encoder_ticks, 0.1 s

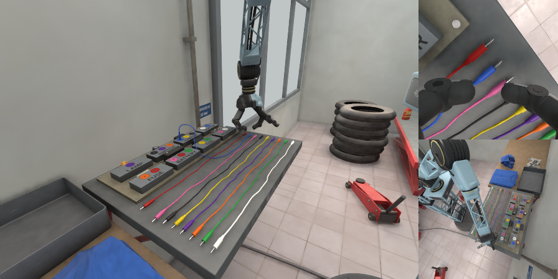R joints 10 57 -31 100 41 36 81, 614 -375 39, -5 -3 -100, -82 -57 6, 27, tips 0 -26 158, 30 122 159, 0 24 160, -30 125 157. Torso joints 634. Base. Camera 416 526 378, 39 -84 -39, -91 -40 -5
2162,2695,1692,3186,2513,2462,2972,27,0,-26,158,30,122,159,0,24,160,-30,125,157,634,0,0,2048

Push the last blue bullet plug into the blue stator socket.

2163,2698,1694,3184,2514,2459,2971,27,0,-26,158,30,126,156,0,23,160,-30,124,157,634,0,0,2048
